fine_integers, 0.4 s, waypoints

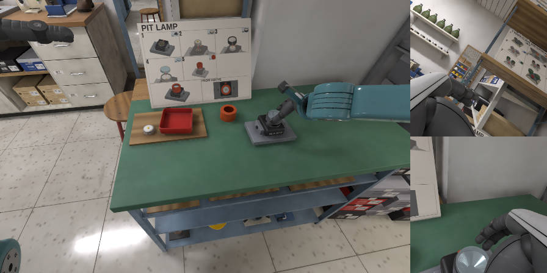R 560 -356 82, 41 30 -87, 59 -81 0, 70, tips 15 4 124, 21 89 125, 4 90 125. L 514 103 401, 44 -90 -7, -86 -40 -31, 96, tips 15 12 123, 21 -106 124, 4 -106 125. Base. Camera 201 -21 454, 65 -18 -73, -27 -96 0
56031,-35562,8202,-27452,-8973,-7384,7017,1521,434,12432,2081,8942,12493,402,8960,12524,51370,10274,40143,14836,-12971,16990,9600,1514,1193,12311,2122,-10562,12426,408,-10615,12531,0,0,0

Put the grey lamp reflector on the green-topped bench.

56070,-35494,8241,-27443,-8994,-7403,5228,1523,1501,12432,2080,7714,12493,402,7943,12525,51352,10287,40164,14830,-12973,16994,9600,1513,1192,12312,2123,-10561,12426,408,-10614,12531,4,15,0
